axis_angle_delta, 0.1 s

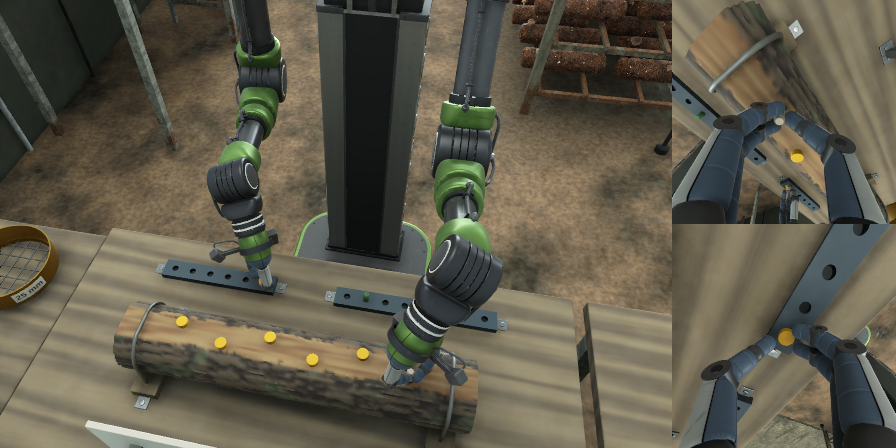R 453 -131 39, 0 0 -100, -80 -60 0, 18, tips 0 -18 146, 12 17 147, -12 17 147. L 653 188 163, 0 1 -100, 76 -64 0, 1, tips 0 9 146, 12 -8 146, -12 -10 147. Base. Camera 993 159 945, -61 -15 -78, -21 98 -2

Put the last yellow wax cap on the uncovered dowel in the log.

right position: 0.0 0.0 -0.8; rotation: 0.02 1.00 -0.07 0.1; gripper: 1.9; index: 0.0 0.0 0.0; middle: 0.0 -0.1 0.0
left position: 0.0 0.0 -1.0; rotation: 0.49 0.87 -0.01 0.7; gripper: 0.0; thumb: 0.0 -0.2 -0.1; index: 0.0 0.1 0.0; middle: 0.0 0.1 -0.1
base: 0.0 0.0 0.0
